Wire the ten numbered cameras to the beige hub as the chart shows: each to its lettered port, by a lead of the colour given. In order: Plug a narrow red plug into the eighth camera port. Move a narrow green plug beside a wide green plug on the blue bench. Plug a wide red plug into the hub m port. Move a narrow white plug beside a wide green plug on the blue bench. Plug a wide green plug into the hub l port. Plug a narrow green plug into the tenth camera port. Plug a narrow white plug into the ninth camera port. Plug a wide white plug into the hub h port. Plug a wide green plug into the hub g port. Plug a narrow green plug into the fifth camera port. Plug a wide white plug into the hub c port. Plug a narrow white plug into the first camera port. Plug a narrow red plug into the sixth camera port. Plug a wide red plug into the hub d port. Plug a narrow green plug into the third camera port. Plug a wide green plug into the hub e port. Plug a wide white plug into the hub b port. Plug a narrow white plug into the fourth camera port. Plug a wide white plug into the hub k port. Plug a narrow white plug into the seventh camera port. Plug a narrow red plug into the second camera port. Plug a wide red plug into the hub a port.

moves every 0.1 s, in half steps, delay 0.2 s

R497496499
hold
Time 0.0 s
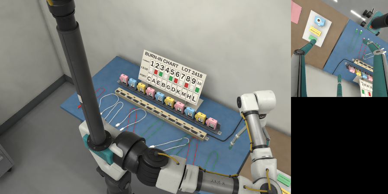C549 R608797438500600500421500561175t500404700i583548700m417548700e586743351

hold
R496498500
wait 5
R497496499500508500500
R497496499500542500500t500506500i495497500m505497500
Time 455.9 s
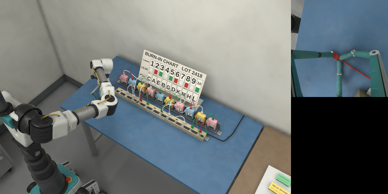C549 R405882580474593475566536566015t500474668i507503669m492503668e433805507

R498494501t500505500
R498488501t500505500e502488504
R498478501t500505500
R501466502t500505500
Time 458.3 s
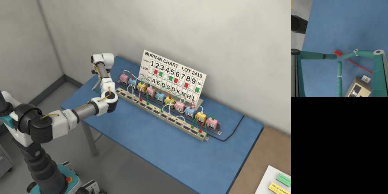C549 R408873582474593475566536566017t500485667i513507668m487508667e435800508

Rt500502502i499500499
hold
Rt500493504
Rt500493503
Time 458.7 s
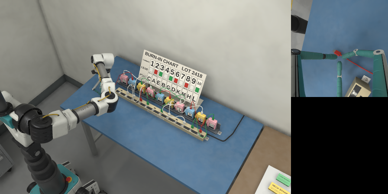C549 R408873582474593475566536566015t500487669i512507667m487508668e435800508

Rt500493503
Rt500492503
Rt500492503
Rt500492503
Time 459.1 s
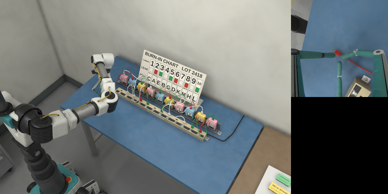C549 R408873582474593475566536566023t500475674i512507667m487508668e435800508

Rt500492503
Rt500492502
Rt500493502
Rt500495502
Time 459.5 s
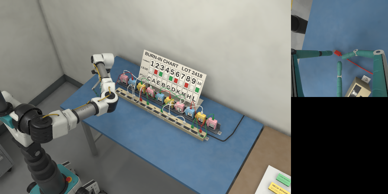C549 R408873582474593475566536566029t500466677i512507667m487508668e435800508

Rt500497502
R497502499498498501500t500497502
R495514493492494506500t500497502
R491528489484492514500t500497502
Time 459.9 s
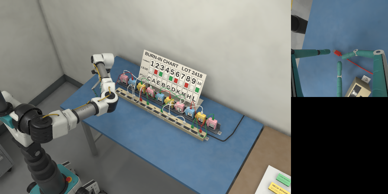C549 R408873581474593474566537566033t500460680i512507667m487508668e434800508

R491536489481490517500t500497502
R492534492483490516500t500497502
R496528495489494509500t500497502
R496520495t500496502
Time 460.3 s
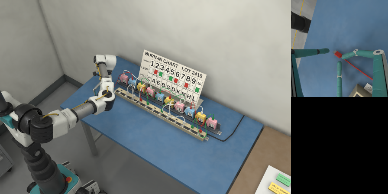C549 R407878579467587464558549565036t500456682i512507667m487508668e428802514

R497512497t500496502
Rt500496502
Rt500496502
Rt500496502
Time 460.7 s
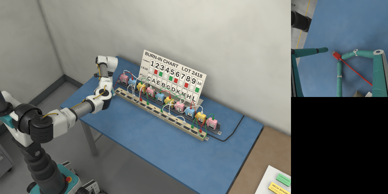C549 R407881579466586461557551564040t500450685i512507667m487507668e425803516

Rt500496501
Rt500517493i498499501m503499500
Rt500521486i496498500m505498500
R500498500t500517486i496497500m504497500
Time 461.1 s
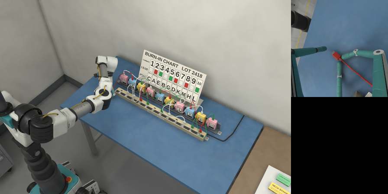C549 R406881579466586461557551564038t500451685i512507667m488507668e425803516

Rt500508489i496497500m504497500
R498498501t500505494i496497500m504497500
R498498501t500505497i499500500m501500500
R498500501t500504499
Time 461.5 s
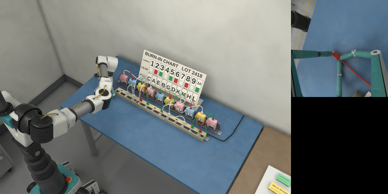C549 R407881579466586461557551564018t500471668i508504668m492504668e425803516

Rt500505500
R498498501t500505500
R498494501t500505500i500501500
R498488501t500505500
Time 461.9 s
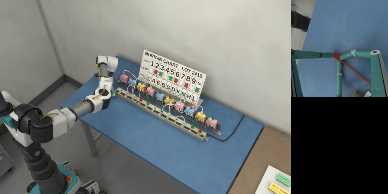C549 R407882579466586461557551564014t500478667i508504668m492504668e424803516

R498478501t500505500
R500468500t500505500
R501456502t500505500e507474506
R504448505t500505500e508460509
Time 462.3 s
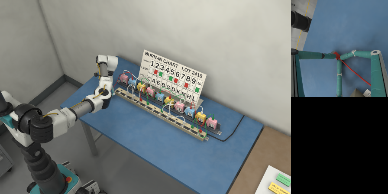C549 R407879580466586461557551564010t500484667i508505668m492504668e425802516

R508446509t500505500e504452514
R508450509t500505500e498458516
R505466507t500505500
Rt500505500
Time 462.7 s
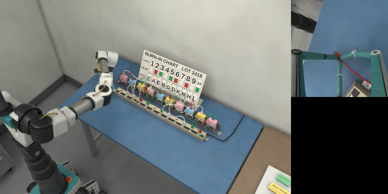C549 R409870581466586461557551564006t500490667i508505668m492504668e427795517

R498494501t500505500
Rt500501500i498499499m502499499
Rt500502498i494497497m506497497
Rt500504495i491495494m509495494
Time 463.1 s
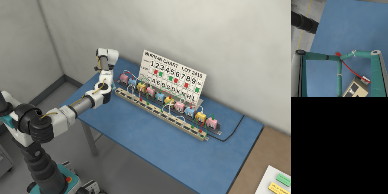C549 R409868582466586461557551564002t500496668i508505668m492504668e426793518

Rt500507495i490494494m511494494
Ri490495494
Rm510495494
R497496499502498499500
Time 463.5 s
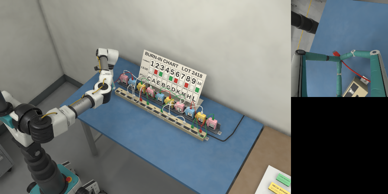C549 R409868582466586461557551564000t500497665i507503667m493503667e426793518

R503484501512492497500
R509472505525484493500
R515464504533480490500
R519464503535478491500
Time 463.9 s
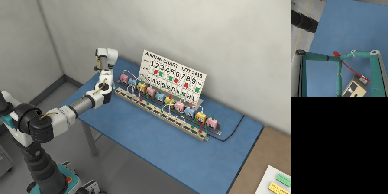C549 R411866583471590468554543572000t500497665i507503667m493503667e430792515

R522466501535480491500
R524468500535480491500
R527468497535478489500
R529470496535478489500
